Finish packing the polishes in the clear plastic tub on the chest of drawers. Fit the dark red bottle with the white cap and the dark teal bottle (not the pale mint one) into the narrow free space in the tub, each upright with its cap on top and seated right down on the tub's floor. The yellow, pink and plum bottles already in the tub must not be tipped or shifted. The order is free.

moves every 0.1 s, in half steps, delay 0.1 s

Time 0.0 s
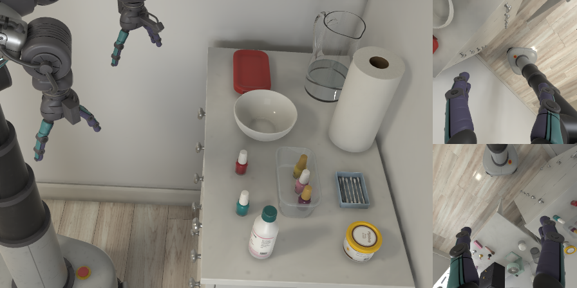C548 R453649381500600500572500570083t500450596i508549597m492549597e400589375 L472653443500600500428500430083t500550596i508451597m492451597e430574438

hold
L504504499499498497500t500496500i500504500m500504500
L513508498496496492500t500493500i500507500m500507500
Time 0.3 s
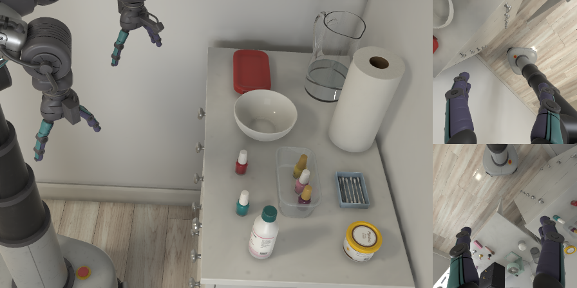C548 R453649381500600500572500570083t500450596i508549597m492549597e400589375 L473653443500600500429500430083t500550596i508451597m492451597e430574438

L527518495492490487500t500490500i500510500m500510500
L539528493490486480500t500489500i500510500m500510500
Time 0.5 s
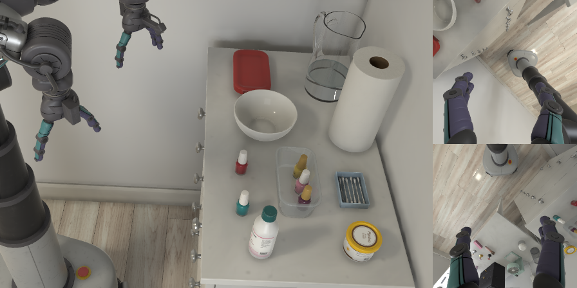C548 R453649381500600500572500570083t500450596i508549597m492549597e400589375 L475655443504600498430501429077t500545596i508456597m492456597e432574439

L548534491488482474500t500491500i500511500m500511500
L555538490484482473500t500493500i500511500m500511500
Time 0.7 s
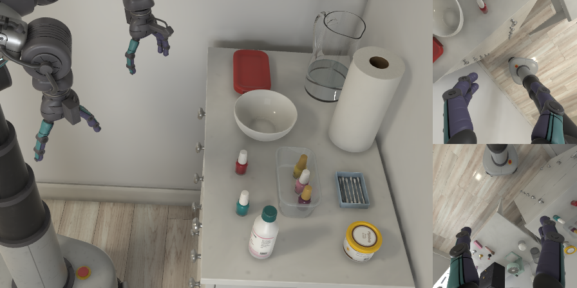C548 R453649381500600500572500570083t500450596i508549597m492549597e400589375 L479658442512599495435504424064t500538596i508462597m492462597e436574440

L556540490485482471500t500495500i500511500m500511500
L554540492485480471500t500495500i500504500m500504500
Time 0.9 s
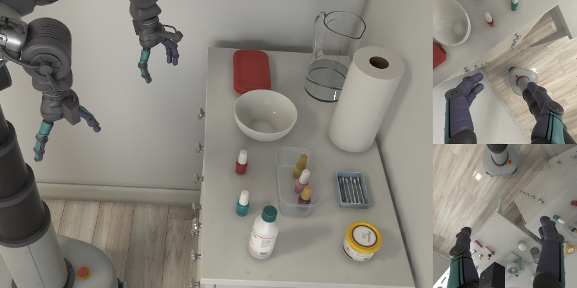C548 R453649381500600500572500570083t500450596i508549597m492549597e400589375 L486662440523597490441505420054t500534596i508469597m492469597e444574445

L554538492487480472500t500494500i500504500m500504500
L555538490487480472500t500501500i500502500m500502500
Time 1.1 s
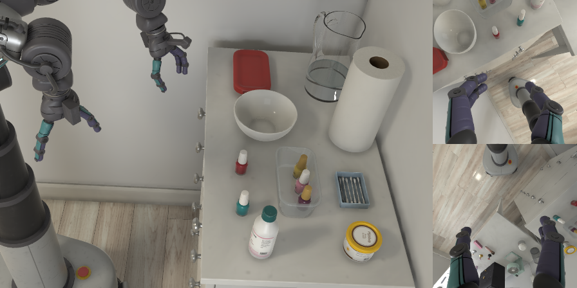C548 R453649381500600500572500570083t500450596i508549597m492549597e400589375 L490666440531594487446507416049t500532596i508472597m492472597e454575454

L555538490485480471500t500490499i500512498m500512498
L555538488484480469500t500501500i500501500m500501500
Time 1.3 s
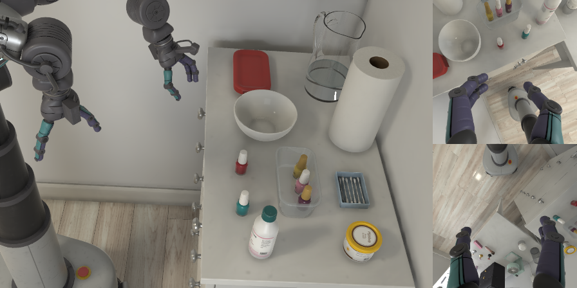C548 R453649381500600500572500570083t500450596i508549597m492549597e400589375 L496670438541590486452508412045t500530597i508474597m492474597e465581465

L557540489485480469500t500499500
L556540490485480471500t500493499i500501500m500501500
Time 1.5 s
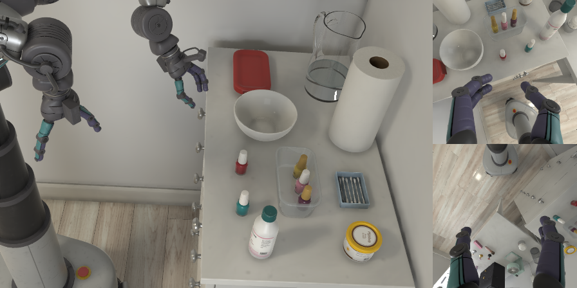C548 R453649381500600500572500570083t500450596i508549597m492549597e400589375 L502674437552584484460507409036t500526596i508479596m492479596e473590472

L555538490485480471500t500498500i500498500m500498500
L552538491485480471500
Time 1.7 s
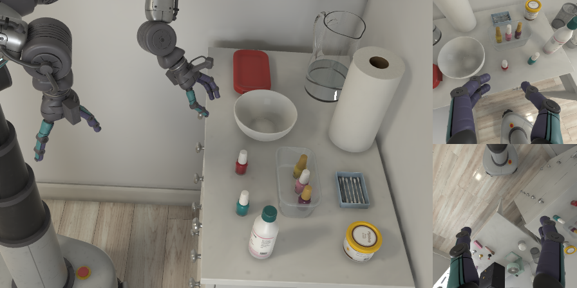C548 R453649381500600500572500570083t500450596i508549597m492549597e400589375 L510679436564575484470505405036t500524596i508477597m492477597e479599473

L545534493487482476500
L536526494490488481500t500501500
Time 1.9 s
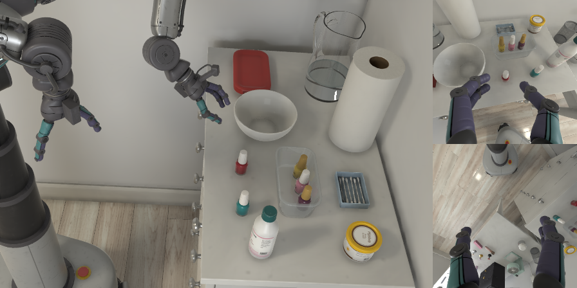C548 R453649381500600500572500570083t500450596i508549597m492549597e400589375 L514682435571569485475504403037t500525596i508476597m492476597e483607473

L524518494492492487500
L515512495496494492500
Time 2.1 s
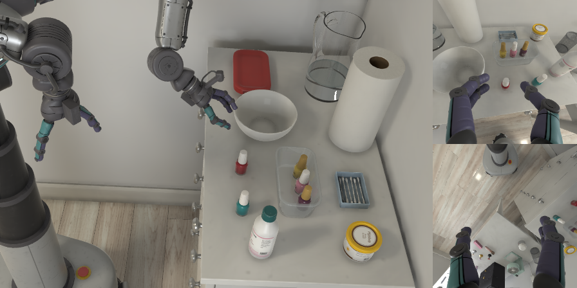C548 R453649381500600500572500570083t500450596i508549597m492549597e400589375 L519685434576563486481501402039t500526596i508475597m492475597e485612471

L508504496498496495500
L503500499
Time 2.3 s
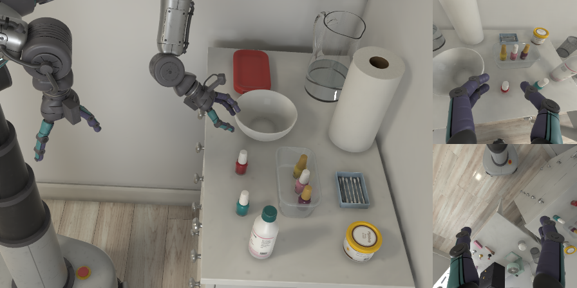C548 R453649381500600500572500570083t500450596i508549597m492549597e400589375 L521687434579560487483500401039t500526596i508475597m492475597e486614470

hold
L499500502
hold
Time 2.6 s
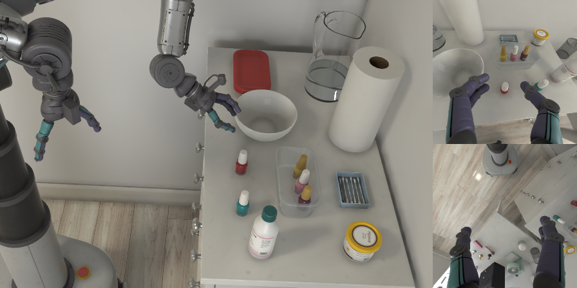C548 R453649381500600500572500570083t500450596i508549597m492549597e400589375 L521687434579559487484500401039t500526596i508475597m492475597e486615469

hold
hold
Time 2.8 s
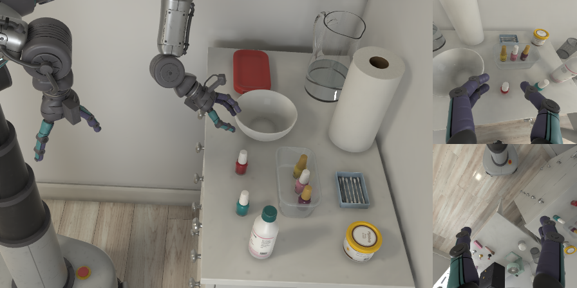C548 R453649381500600500572500570083t500450596i508549597m492549597e400589375 L521687434579559487484500401039t500526596i508475597m492475597e486615470

R500504500 L500506500
R500518500e500518500 L500520500e499516496
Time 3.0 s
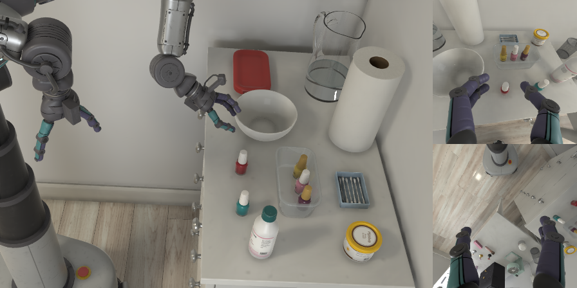C548 R453649381500600500572500570083t500450596i508549597m492549597e400589375 L521687434579559487484500401039t500526596i508475597m492475597e486615470

R498534499e500536500 L498534499e499532497
R497542501e498544499 L498540499e499540502
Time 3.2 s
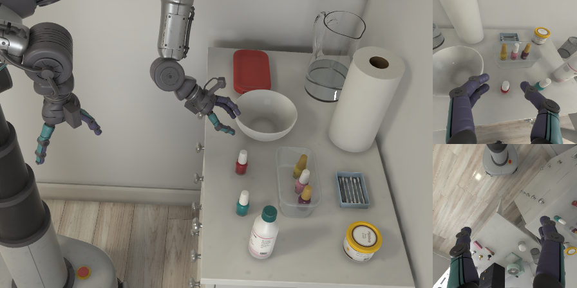C548 R453652381500600500572500570083t500450596i508549597m492549597e400590375 L521690434579559487484500401039t500526596i508475597m492475597e486616469

R499536502e497538501 L500534500e499536502
R500522500e499524502 L500520500e499522502
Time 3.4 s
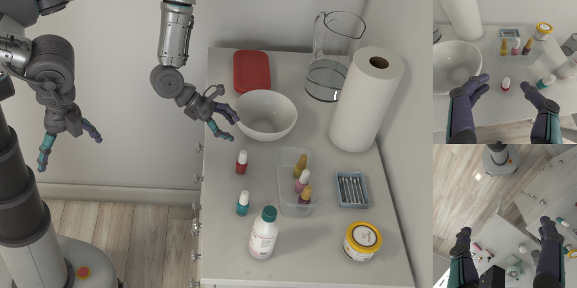C548 R453656381500600500572500570083t500450596i508549597m492549597e400595375 L521694434579560487484500401039t500526596i508475597m492475597e486621469

Re500508500
hold
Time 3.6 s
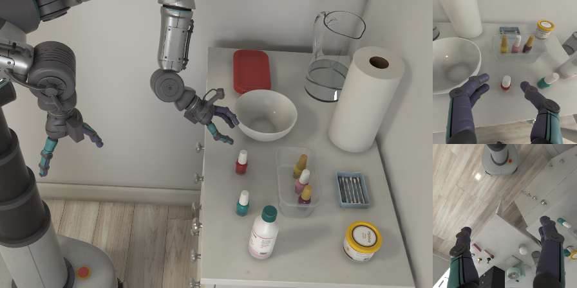C548 R453658381500600500572500570083t500450596i508549597m492549597e400598376 L521696434579559487484500401039t500526596i508475597m492475597e486624469

hold
hold
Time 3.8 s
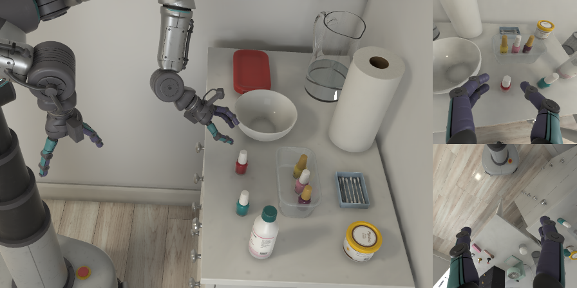C548 R453658381500600500572500570083t500450596i508549597m492549597e400598375 L521696434579559487484500401039t500526596i508475597m492475597e486624469

hold
L508512496t500496500i500504500m500504500
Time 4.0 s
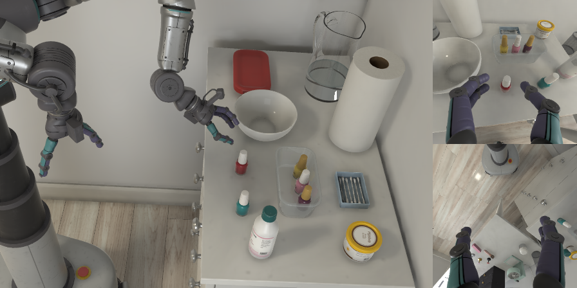C548 R453658381500600500572500570083t500450596i508549597m492549597e400598375 L521696434579559487484500401039t500526596i508475597m492475597e486624469

L516526491500502500500t500495500i500505500m500505500
L521538488t500495500i500505500m500505500
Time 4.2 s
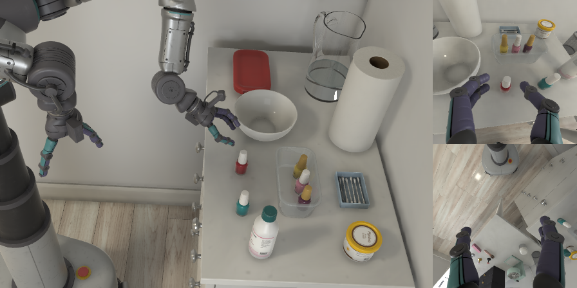C548 R453658381500600500572500570083t500450596i508549597m492549597e400598375 L522698433579559487484500401036t500524596i508477597m492477597e486624468

L523542489i500502500m500502500
L520542490t500492498i500506499m500506499
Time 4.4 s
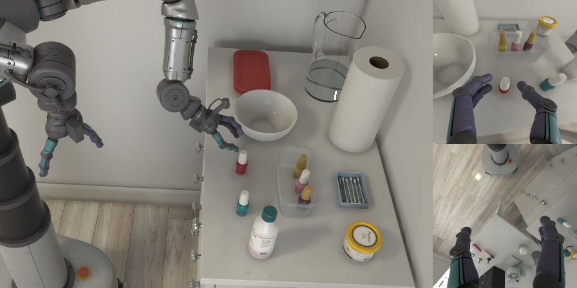C548 R453658381500600500572500570083t500450596i508549597m492549597e400598375 L524701432579559486483500401031t500522596i508479597m492479597e487628466

L515536495t500497500i500503500m500503500
L510528497t500495500i500506500m500506500
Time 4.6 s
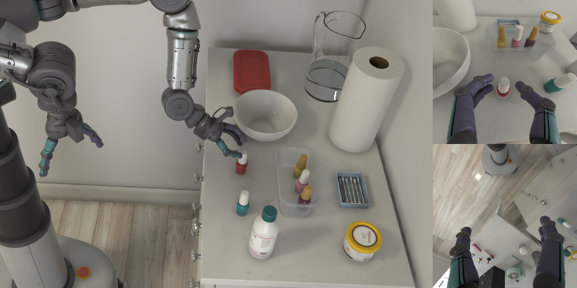C548 R453658381500600500572500570083t500450596i508549597m492549597e400598375 L527707431579560486483500401025t500517596i508482596m492482596e488631463

L504520499t500496500
L503510499t500495500i500505500m500505500
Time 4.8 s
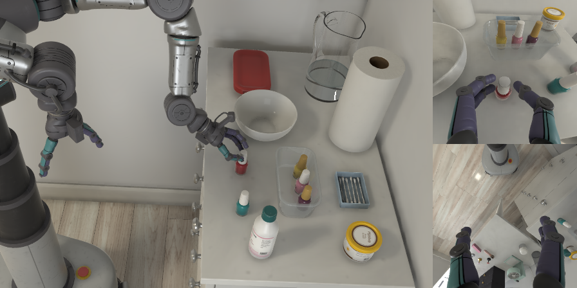C548 R453658381500600500572500570083t500450596i508549597m492549597e400598375 L528709431579559486483500401022t500517596i508483597m492483597e488634461

Lt500495500i500505500m500505500
L500500500502500501500t500499500i500501500m500501500
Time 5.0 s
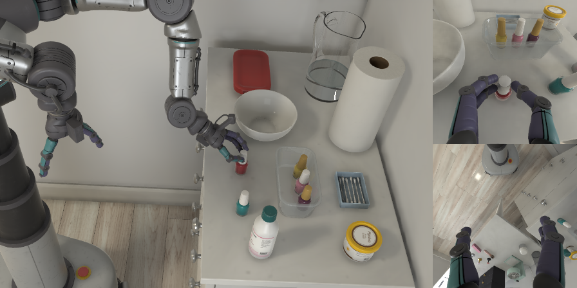C548 R453658381500600500572500570083t500450596i508549597m492549597e400598375 L528711431579559486483500401015t500513596i508487597m492487597e488635461

Lt500494498i500504499m500505499
Lt500488494i500509496m500509496
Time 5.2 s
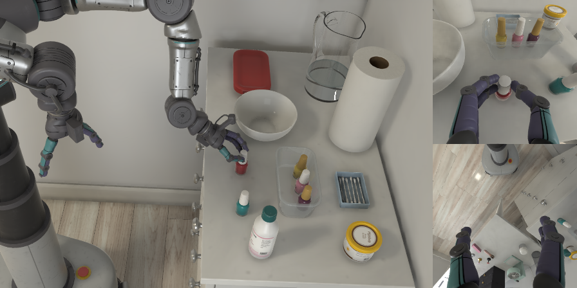C548 R453658381500600500572500570083t500450596i508549597m492549597e400598375 L528711431579560487483500401014t500512596i508487597m492487597e488635461

Lt500484492i500512495m500513495
L500496500t500486493m500512495
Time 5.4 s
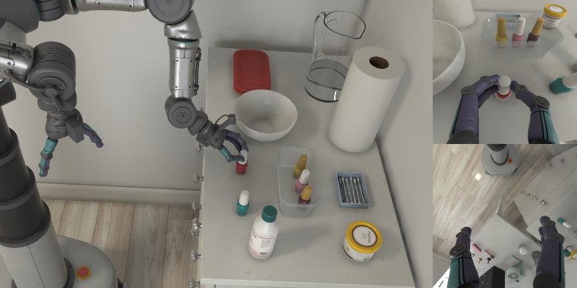C548 R453658381500600500572500570083t500450596i508549597m492549597e400598375 L528711431579560487483500401011t500511595i508489596m492488596e488635461

L500486500t500486493i500512495m500512495
L503472499
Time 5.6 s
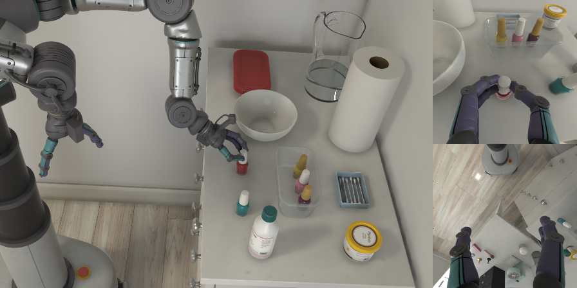C548 R453658381500600500572500570083t500450596i508549597m492549597e400598375 L528710431579560487483500401010t500510595i508489596m492488596e488635461

L506450496
L510432489m500510496
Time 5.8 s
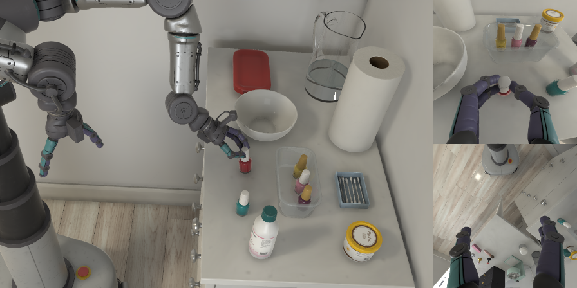C548 R453658381500600500572500570083t500450596i508549597m492549597e400598375 L528706430579560486483500401009t500510595i508489596m492490596e488633461

L524426475501500503500
L541432464503500503500
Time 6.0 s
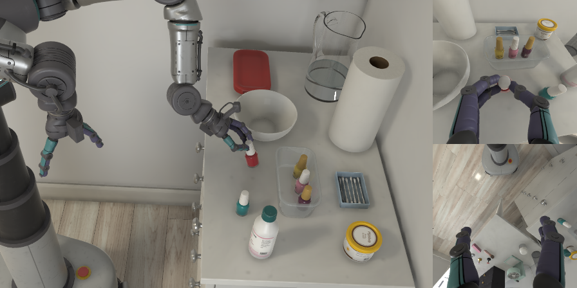C548 R453658381500600500572500570083t500450596i508549597m492549597e400598375 L530699429579560487483500401009t500510595i508489596m492491596e487627463

L554456451503500503500
L559478447502500505500i500514494m500508497
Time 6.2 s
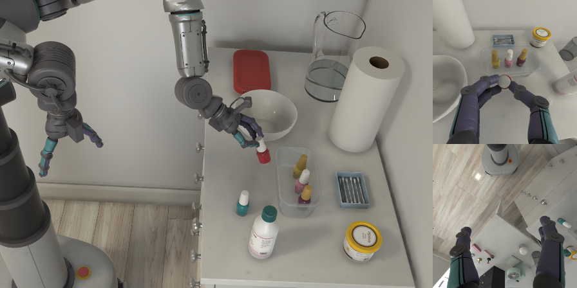C548 R453658381500600500572500570083t500450596i508549597m492549597e400598375 L535692424578561487483501401008t500509595i508489596m492491595e486622461

L552492450
L539498461501500503500
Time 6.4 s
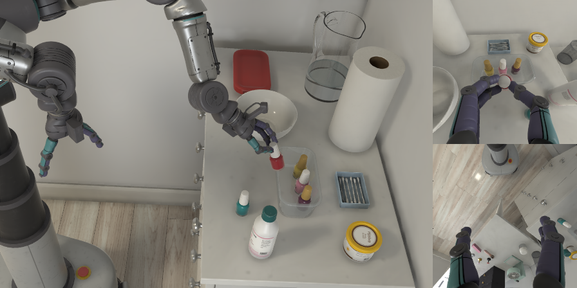C548 R453658381500600500572500570083t500450596i508549597m492549597e400598375 L540691420577563488483502401008t500509595i508489596m492491595e485622455

L525500477t500492497i500510496m500504499
L514498486
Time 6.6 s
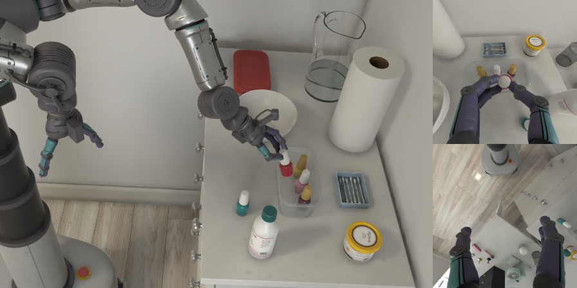C548 R453658381500600500572500570083t500450596i508549597m492549597e400598375 L545691415576564488483502402008t500509595i508489596m492491596e485624449

hold
L501500498t500491496m500503499
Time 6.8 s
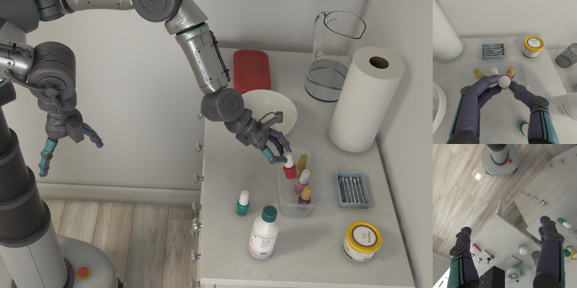C548 R453658381500600500572500570083t500450596i508549597m492549597e400598375 L546691414576564488483502402009t500510595i508489596m492492596e484625447

hold
hold
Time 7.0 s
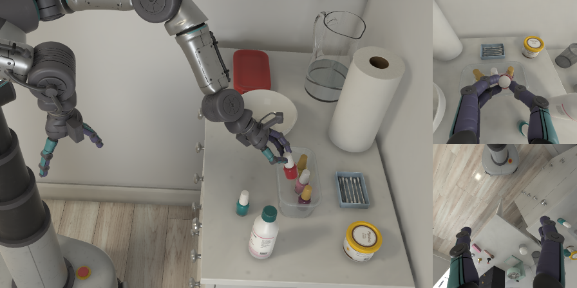C548 R453658381500600500572500570083t500450596i508549597m492549597e400598375 L547691414576564488483502402009t500510595i508489596m492491596e484625447

hold
hold
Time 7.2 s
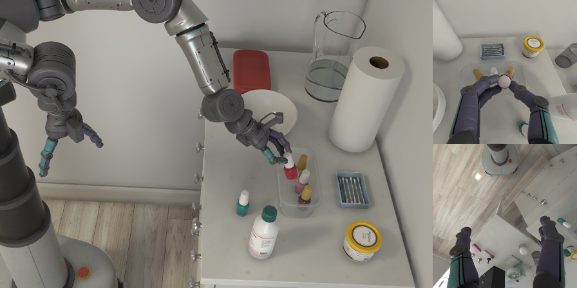C548 R453658381500600500572500570083t500450596i508549597m492549597e400598375 L547691414576564488483502402009t500510595i508489596m492491596e484625447

hold
L499498502
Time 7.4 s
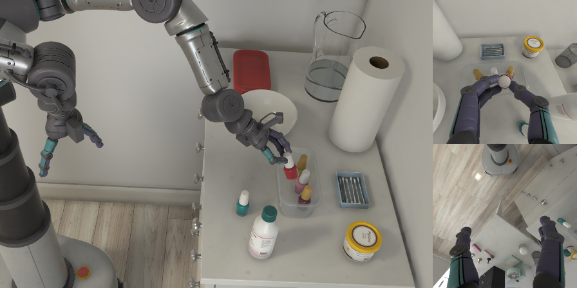C548 R453658381500600500572500570083t500450596i508549597m492549597e400598375 L547691414576564488483502402009t500510595i508489596m492491596e484625447

R499506502e500508500 Le497500501
R499516502e500518500 L500498500e497502503
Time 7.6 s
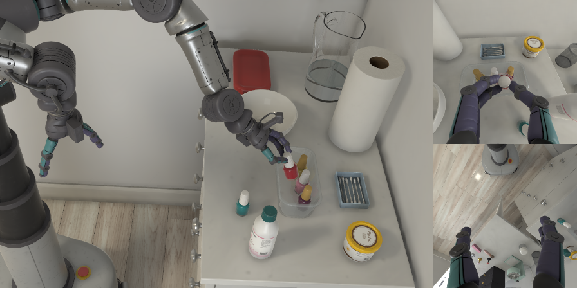C548 R453658381500600500572500570083t500450596i508549597m492549597e400598375 L547691414576564488483502402009t500510595i508489596m492491596e484625447

R498524499e500526500 L500496500e496506505
R498528499e500530500 Le494506504
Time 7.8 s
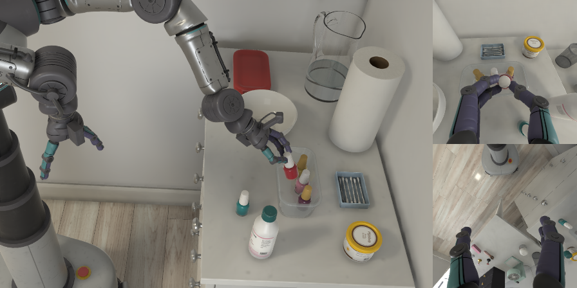C548 R453661381500600500572500570083t500450596i508549597m492549597e400600375 L547691414576564488483502402009t500510595i508489596m492491596e484626447

R500532500e500534500 Le494508506
R500536500e500538500 Le494510506
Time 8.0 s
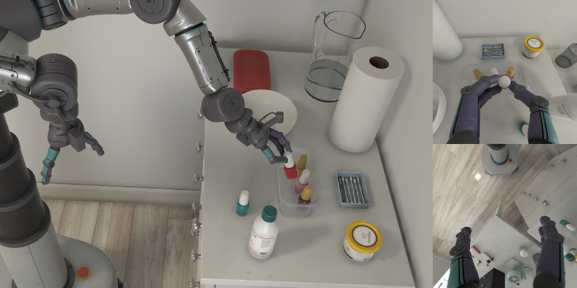C548 R453664381500600500572500570083t500450596i508549597m492549597e400603375 L547691414576564488483502402009t500510595i508489596m492491596e483626448

R500538500e500540500 Le492512506
R500536500e500538500 Le492514506
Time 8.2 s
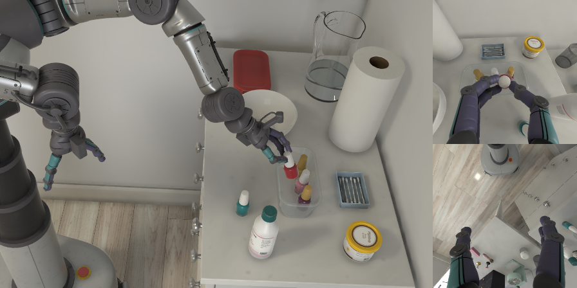C548 R453667381500600500572500570083t500450596i508549597m492549597e400607375 L547691414576564488483502402009t500510595i508489596m492491596e483628448

R499534502e500534500 Le492514506
R497530501e500530500 L500500500e494512504
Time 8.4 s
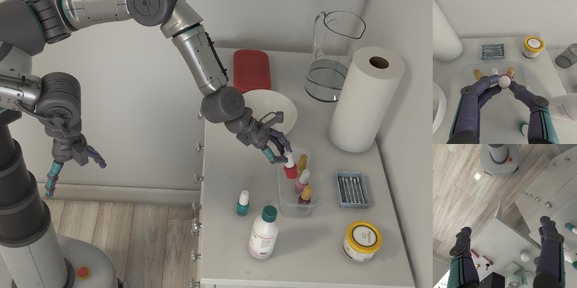C548 R453672381500600500572500570083t500450596i508549597m492549597e400611375 L547691414576564488483502402009t500510595i508489596m492491596e482629449

R498522499e500524500 Le495512502
R500514500e500516500 L498500499
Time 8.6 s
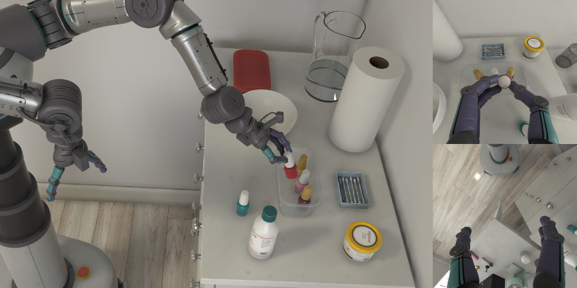C548 R453675381500600500572500570083t500450596i508549597m492549597e400615375 L547691414576564488483502402009t500510595i508489596m492491596e481630450

R500508500
hold
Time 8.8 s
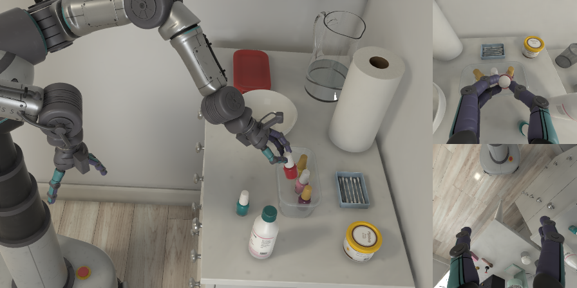C548 R453677381500600500572500570083t500450596i508549597m492549597e400617375 L546691414576564488483502402009t500510595i508489596m492491596e481631450

hold
L500500500
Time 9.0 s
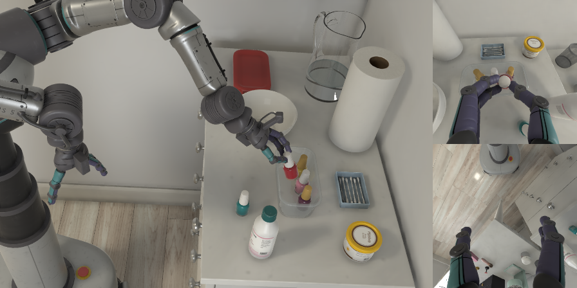C548 R453677381500600500572500570083t500450596i508549597m492549597e400617375 L547691414576564488483502402009t500510595i508489596m492491596e481631450

hold
hold
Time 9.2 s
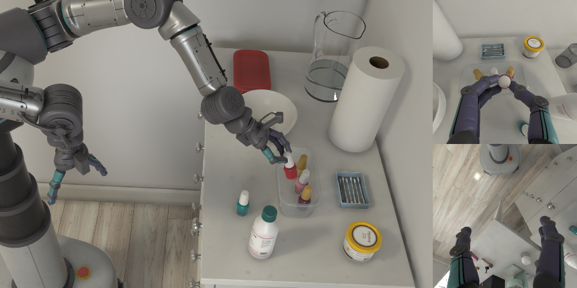C548 R453677381500600500572500570083t500450596i508549597m492549597e400617375 L547691414576564488483502402009t500510595i508489596m492491596e481631450

L504500501501500504500
L509500499503502510500
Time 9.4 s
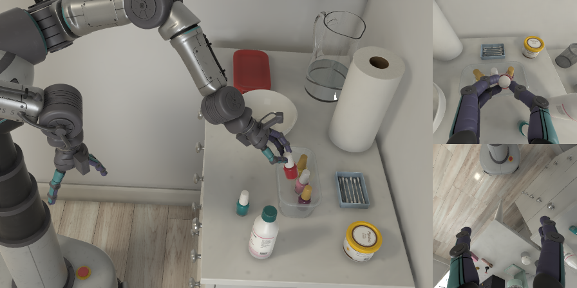C548 R453677381500600500572500570083t500450596i508549597m492549597e400617375 L547691414576564488483502402009t500510595i508489596m492491596e481631450

L514500496504504514500
L520502497503506520500
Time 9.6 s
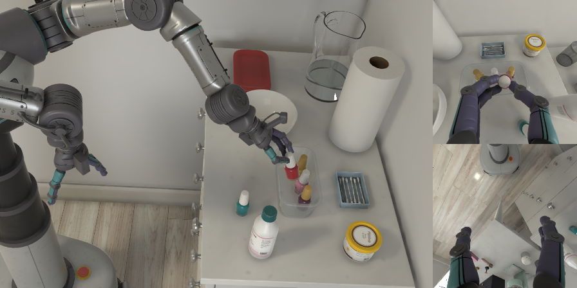C548 R453677381500600500572500570083t500450596i508549597m492549597e400617375 L548691414573567488482503402009t500510595i508489596m492491596e481632449

L522506497505508527500
L520512497506508532500
